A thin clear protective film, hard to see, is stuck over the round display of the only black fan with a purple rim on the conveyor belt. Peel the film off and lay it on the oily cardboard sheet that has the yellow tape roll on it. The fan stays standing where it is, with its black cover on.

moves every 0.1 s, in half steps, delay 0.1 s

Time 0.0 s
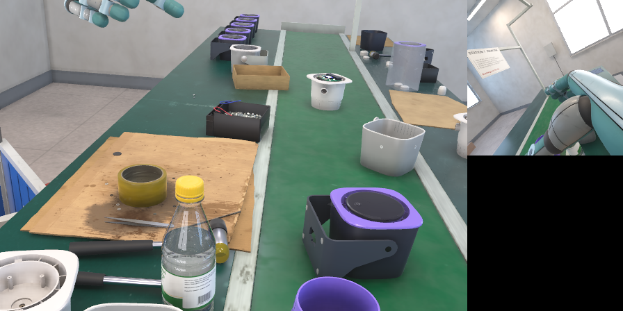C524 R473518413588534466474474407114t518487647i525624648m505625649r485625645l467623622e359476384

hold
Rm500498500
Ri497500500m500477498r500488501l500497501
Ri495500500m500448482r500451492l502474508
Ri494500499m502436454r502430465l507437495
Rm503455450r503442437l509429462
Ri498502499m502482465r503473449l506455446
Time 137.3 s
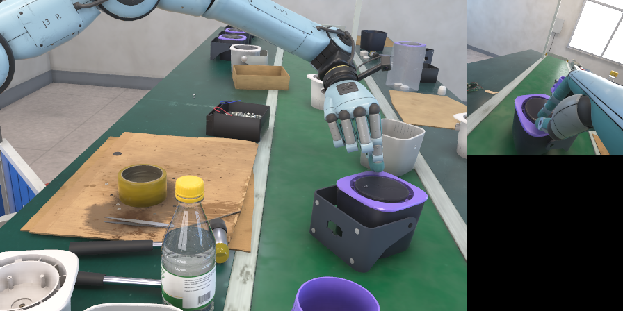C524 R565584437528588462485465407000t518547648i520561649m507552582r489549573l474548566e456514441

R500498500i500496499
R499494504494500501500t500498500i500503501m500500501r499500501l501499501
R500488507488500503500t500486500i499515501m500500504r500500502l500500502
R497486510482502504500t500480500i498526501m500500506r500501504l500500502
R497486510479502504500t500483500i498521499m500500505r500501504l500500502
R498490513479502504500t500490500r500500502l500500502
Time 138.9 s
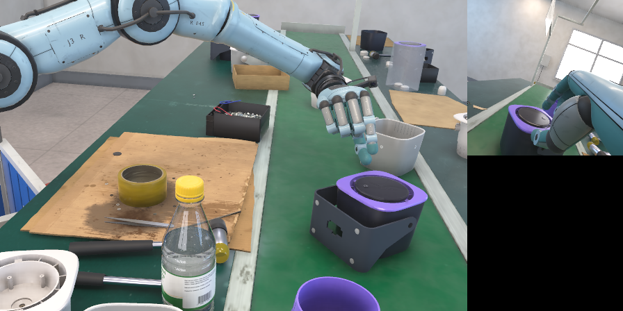C524 R563581443522571433488434426026t518525648i518586649m507552588r488548578l475547570e461525452

R497514510479500504500
R499516504486500502500
R500522497
R503520490
R504514485
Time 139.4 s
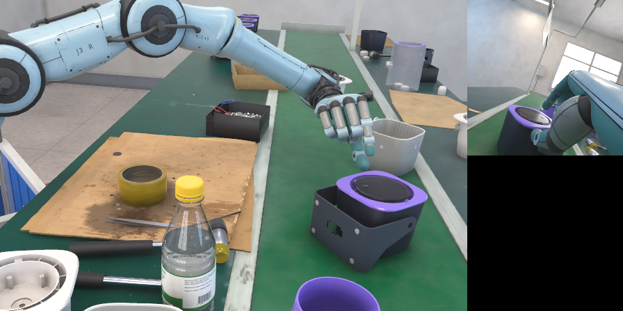C524 R562584444520564426489426434026t518525648i518586649m507552588r488548578l475547570e463531455

R504508485
R502502491
hold
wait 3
R501500496
R502500494
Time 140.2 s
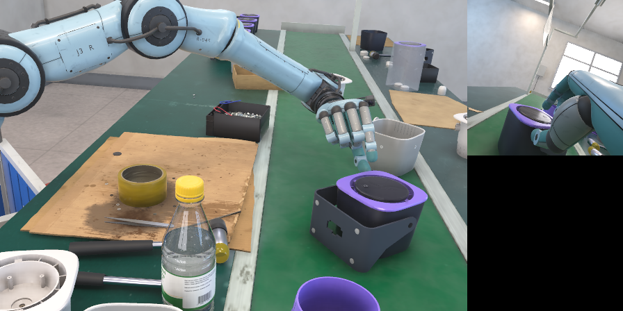C524 R563585442520563425489426434026t518525648i518586649m507552588r488548578l475547570e464531454

R502500491
R502500491
hold
hold
hold
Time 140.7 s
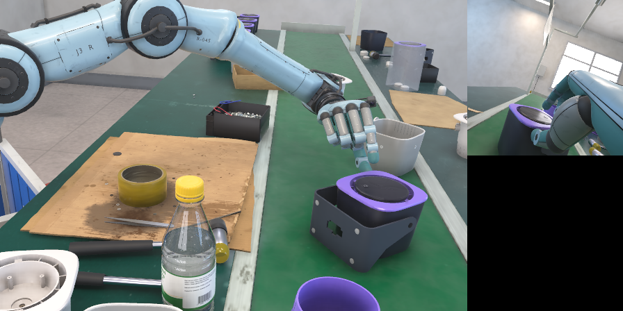C524 R563586440520564426489426434026t518525648i518586649m507552588r488548578l475547570e464531453

hold
R501496498
R501494498
R501492498
R498490499
hold
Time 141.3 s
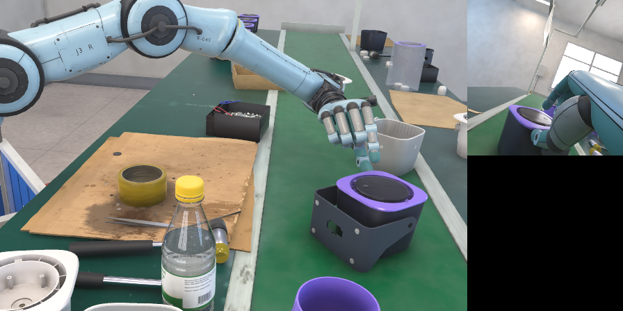C524 R563585440520564426489426434026t518525648i518586649m507552588r488548578l475547570e464531453

hold
R500498500
Rt500501500
hold
Rt501502500
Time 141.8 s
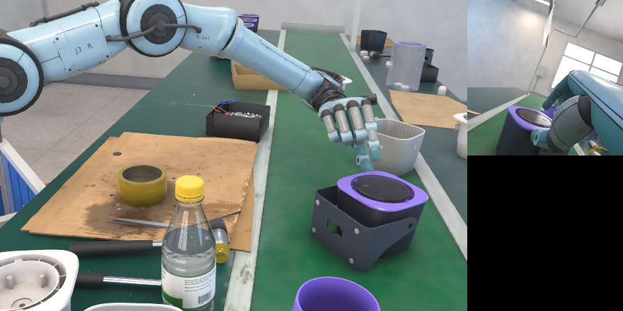C524 R563584440520564426489426434026t517525648i518586649m507552588r488548578l475547570e464530453

hold
R501498498
R503496500
R504492498
R504492498t500501500
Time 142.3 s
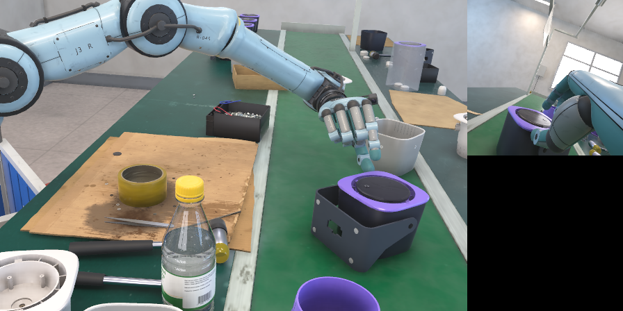C524 R564584440520564426489426434025t518526648i518586649m507552588r488548578l475547570e464530453

hold
hold
R500498500
hold
hold
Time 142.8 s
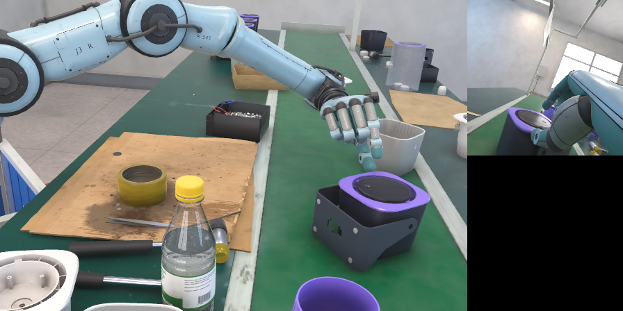C524 R564583440520564426489426434025t518526648i518586649m507552588r488548578l475547570e464530452

hold
R504502505
R508506509t500499500
R513508510
R511506506
R508504499
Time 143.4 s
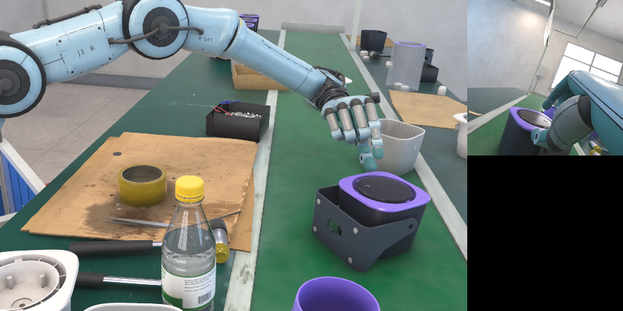C524 R565583441520564426489426434025t518526648i518586649m507552588r488548578l475547570e465532453

R504502495
R502500494
R499500494
hold
Rt500501500
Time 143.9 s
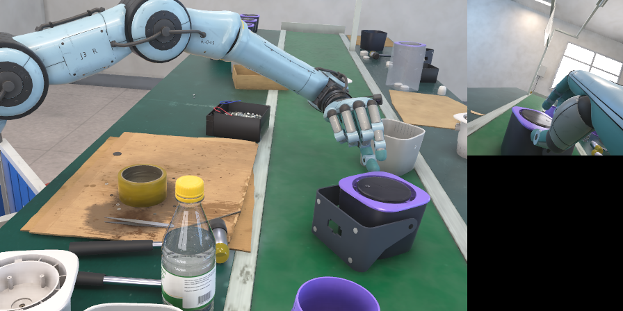C524 R566584440520563425489426434026t518525648i518586649m507552588r488548578l475547570e465532453

hold
hold
hold
R502502501
R502506501
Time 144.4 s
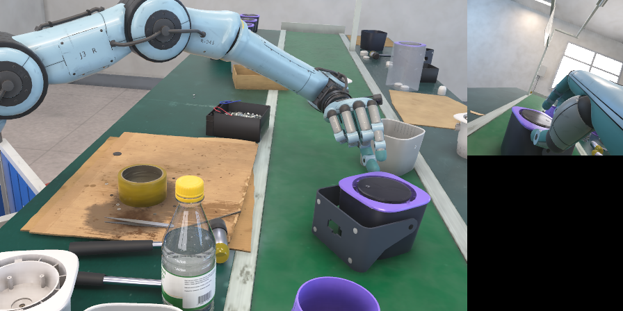C524 R566584440520564426489426434026t518525648i518586649m507552588r488548578l475547570e465532453

R503508500
R502508497
R501504496
R501500496
R500496497
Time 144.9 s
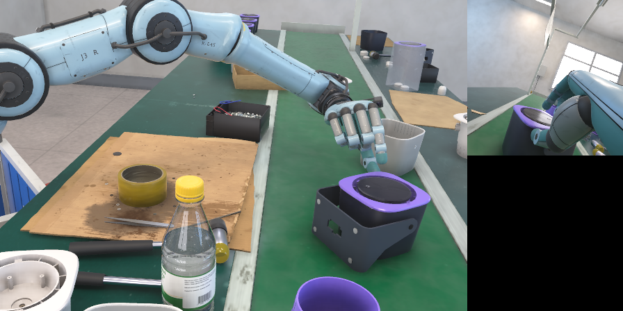C524 R567586440520563425489426434025t518526648i518586649m507552588r488548578l475547570e466533453

R498492499
R500490500
R500490500
R500492500
hold
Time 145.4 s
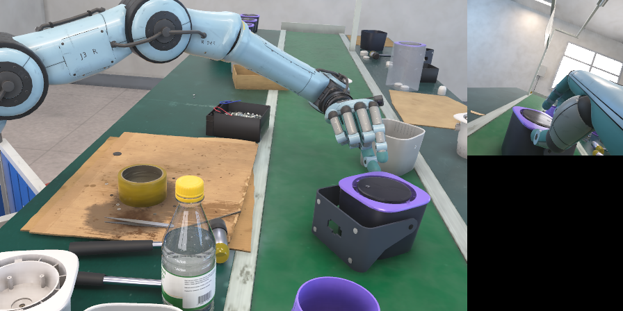C524 R567584440520563425489426434026t518525648i518586649m507552588r488548578l475547570e466532453

hold
hold
R498496499
R497492500
R497490500
R497490500
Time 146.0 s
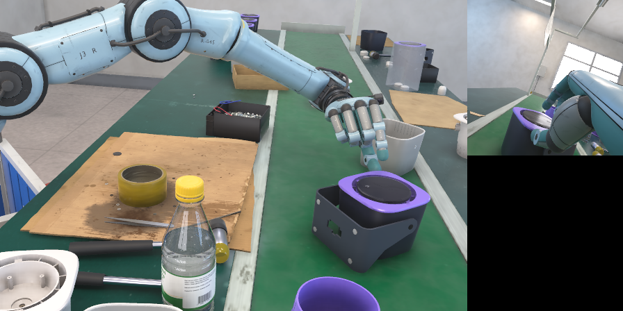C524 R567583439520563426489426434026t518525648i518586649m507552588r488548578l475547570e465532452

hold
hold
hold
hold
hold
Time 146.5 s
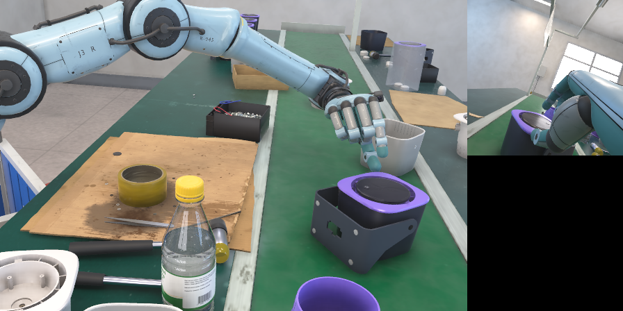C524 R566582440520564426489426434025t518526648i518586649m507552588r488548578l475547570e465531452

hold
R499502502514500498500t500504500i500496500
R497506500528502496500t501511498i501489498m500500499r500500499
R497504498540502493500t502524494i503476494m500500496r500500497l500500497
R496504495546502492500t500499500i500501500m500500501r499500500l500500501
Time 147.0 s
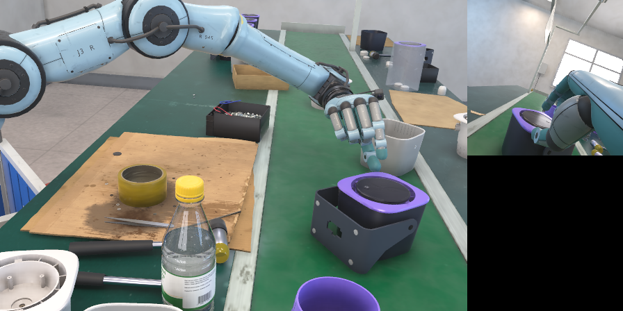C524 R566583440521567429488430430019t518530648i518581649m507552588r488548578l475547570e464530452

R494504491549502492500t499492502r500500501l500500501
R496506489549502492500t499486503r500500502
R494510488549502492500t499494501i499504501
R495510486546502492500t500499500
R494508491535502494500
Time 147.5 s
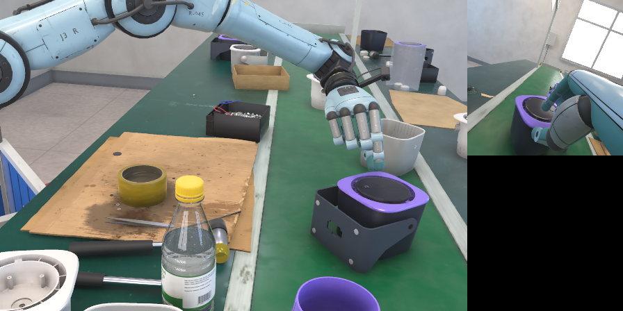C524 R566586439525585453483456412021t518528648i518582649m507552589r488548579l475547571e460520446

R496508495
hold
hold
hold
hold
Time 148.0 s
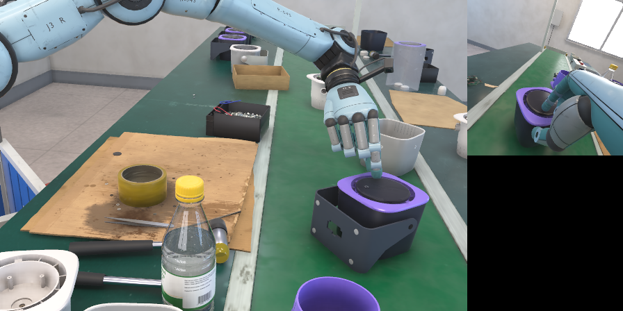C524 R565587439527590466481470406020t518529648i518582650m507552589r488548579l475547571e457516442

R501502498
R500504497
R500506497
R500508497
hold
hold
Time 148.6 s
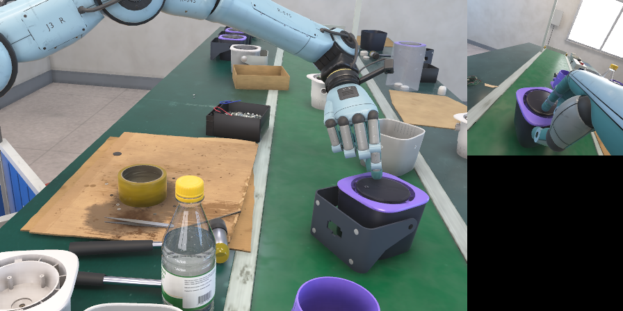C524 R565587438527590466481470406020t518529648i518582649m507552589r488548579l475547571e457516442

R498508499t500504500
hold
Rt500504500
Rt500506500
Rt501508500
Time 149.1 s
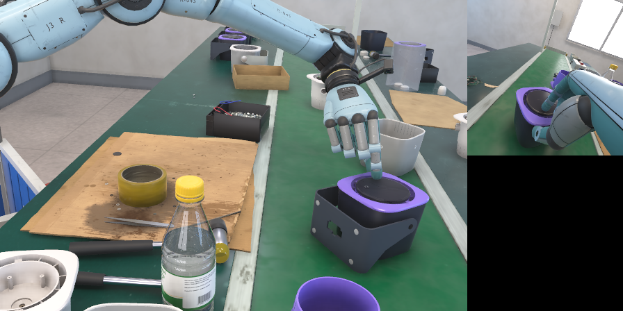C524 R565587438527590466481470406018t518531648i518582649m507552589r488548579l475547571e457516442

Rt501509499
Rt501509498
Rt500507497
Rt500505497
Rt499497500
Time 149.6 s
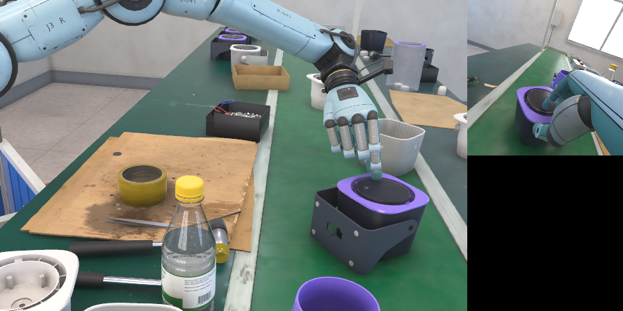C524 R565588438527590466481470406015t519536648i518586650m507552589r488548579l475547571e457516442

Rt498494501
Rt498493502
Rt499497501
Rt500502500
Rt501510499
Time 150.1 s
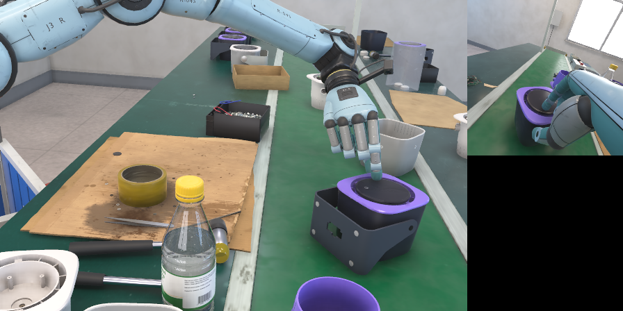C524 R565588438527590466481470406021t517529649i518585650m507552589r488548579l475547571e457516442

hold
hold
Rt501509499
Rt502512498
Rt502515497
R501506498t502516495
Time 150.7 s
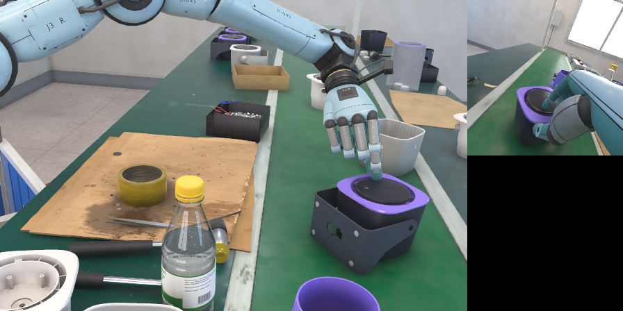C524 R565588438527590466481470406014t518537649i518587650m507552589r488548579l475547571e457516442

Rt501514495
Rt499505497
hold
hold
hold
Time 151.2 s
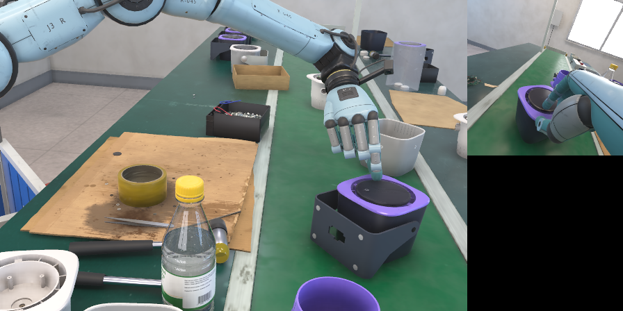C524 R565588438527590466481470406003t520548645i518587650m507552589r488548579l475547571e457516442

R500498500499498502500t498495502i500498500
R500492500496496502500t500500501i500501500
R500490500493494502500t500501500
R500490497492494501500t501501499i500502500
R496494495492494501500i500502500
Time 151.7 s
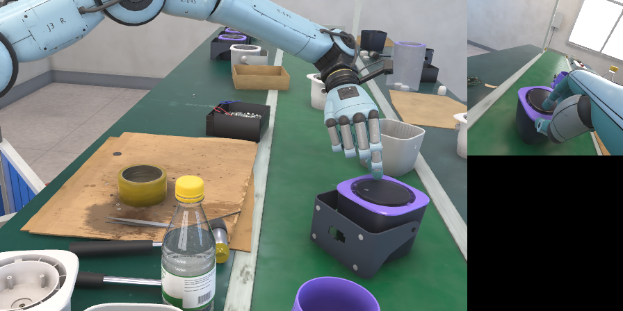C524 R565587438526590465483468407005t520546646i518587650m507552589r488548579l475547571e457516442

R493500492492496501500t499489501i500503500
R494504491493496500500t498484502i500502499
R497510490t498484502i500500499
R498508489497498500500t498488502i500498500
R498506486t500495501i500497500
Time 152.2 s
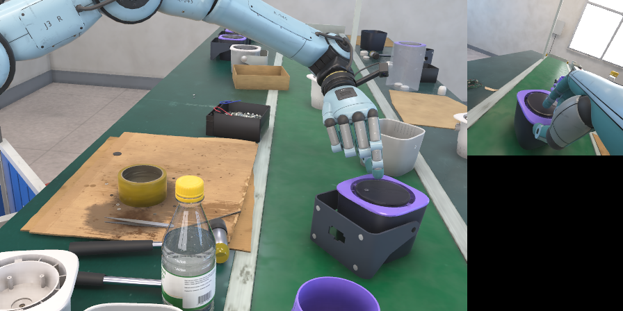C524 R564587437527588461486463408020t519533647i518589649m507552589r488548579l475547571e456516442

R500502487t500498500i500496500
R498502489
R500500493
hold
hold
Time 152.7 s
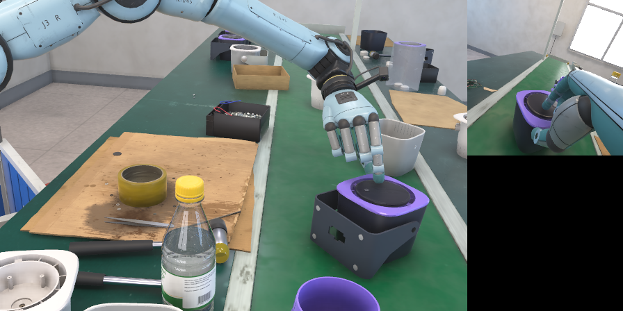C524 R564588435527588461487463408023t518527648i518586649m507552589r488548579l475547571e456515441

hold
R498496499
R498494499
R498490499
R498490499
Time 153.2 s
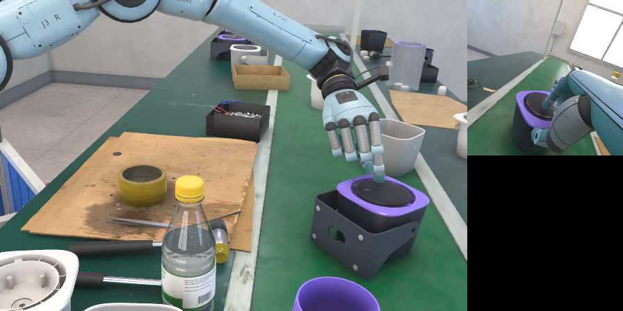C524 R564588434527588461487463408024t518527648i518585649m507552589r488548579l475547571e456515441

R498492499t500500501
hold
hold
hold
Rt500500499
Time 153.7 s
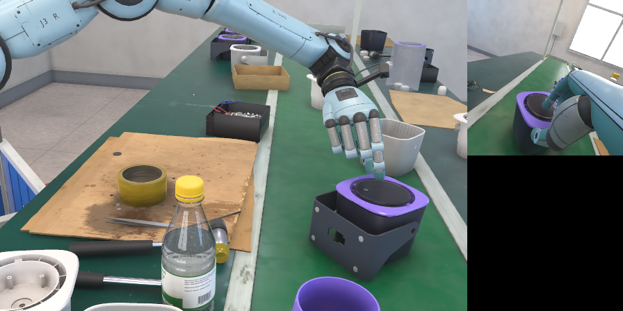C524 R564586434527588461487463408024t518527649i518585649m507552589r488548579l475547571e455514440

hold
hold
R499502502
R499506502
hold
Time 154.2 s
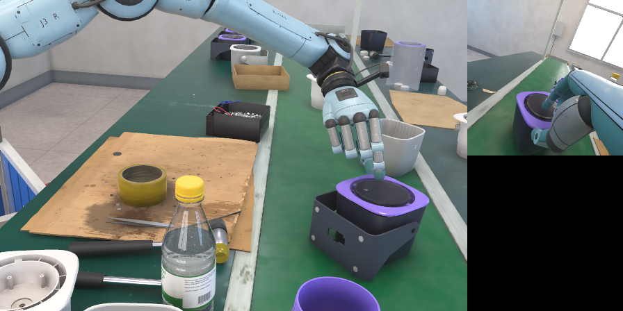C524 R564586434527588461487463408024t518527648i518585649m507552589r488548579l475547571e455514440

R500504500
hold
hold
R501492506
R500486513
R500476513502502504500
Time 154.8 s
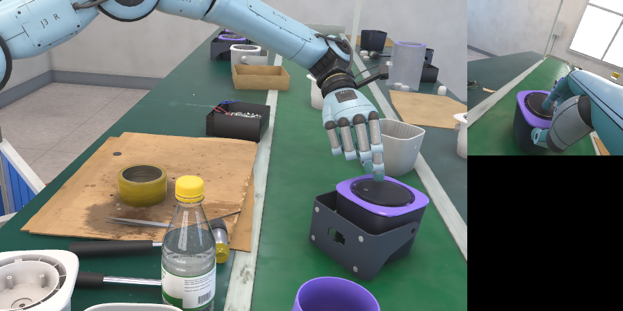C524 R564587434527588460487463408024t518527648i518585649m507552589r488548579l475547571e456515441

R501468506503504510500
R503462492506506515500
R503460480507508518500
R502462464509508522500
R501468448509508522500
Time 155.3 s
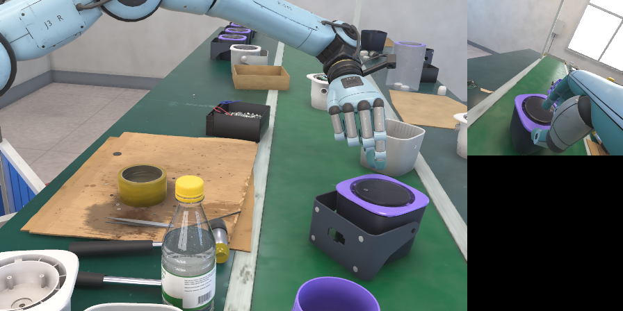C524 R564581435520590462486464408024t518527648i518585649m507552589r488548579l475547571e457515440

R500478427508508519500
R500488417506506515500
R499496432504504511500
hold
R499498484500502503500
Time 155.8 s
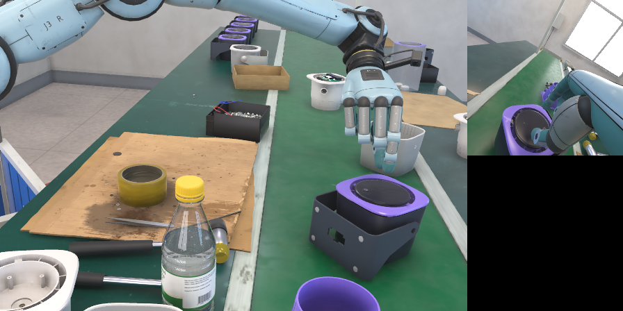C524 R564577422507594466486468406024t518527648i518585649m507552589r488548579l475547571e459513433

hold
hold
hold
Rt505502501i499504500m500500501
Rt534519497i500524500m499503520r500499506l500500502
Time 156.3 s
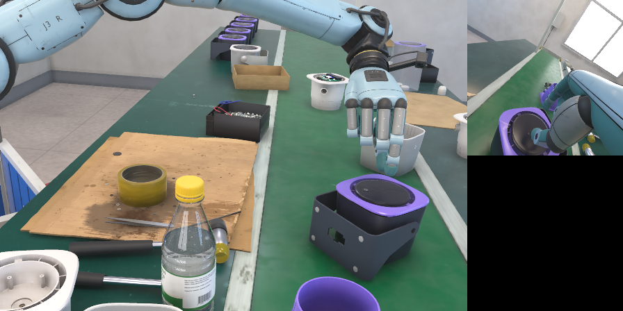C524 R564577420506594467486468406024t518527648i518585649m507552589r488548579l475547571e460513433

Rt556542483i503552490m497532553r498511541l499500519
Rt554563462i509569474m496594552r493561564l491526548
R498500499t522571449i510556470m498617515r492613536l480577542
Rt493557456i510530478m501594477r494604499l477594510
Rt483532476i506511489l484565486
